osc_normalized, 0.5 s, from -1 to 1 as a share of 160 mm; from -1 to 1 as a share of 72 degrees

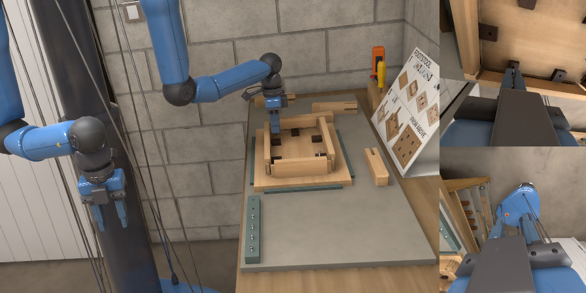R 306 -134 167, 0 0 -100, -50 -87 0, 40. L 110 532 96, 0 0 -100, 76 -65 0, 8. Base. Camera 1193 -375 753, -76 47 -44, 58 80 -13

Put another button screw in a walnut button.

[0.000, 0.000, 0.000, 0.000, 0.000, 0.000, 0.15, 0.008, -0.005, -0.060, -0.006, -0.007, 0.000, 1.00, 0.000, 0.000, 0.000]
